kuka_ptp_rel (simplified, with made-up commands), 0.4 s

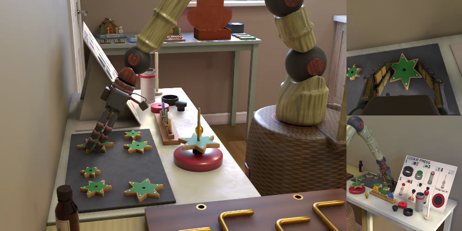R joints -6 25 15 106 25 5 -19, 705 84 32, 49 9 -87, 3 -100 -9, 90. Torso joints 228. Camera 563 1211 512, -8 -94 -34, -100 8 0

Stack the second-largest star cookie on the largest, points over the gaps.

PTP_REL {A1 -0.01, A2 0.07, A3 -0.08, A4 0.02, A5 -0.08, A6 0.01, A7 0.07}
GRIP(70.1)
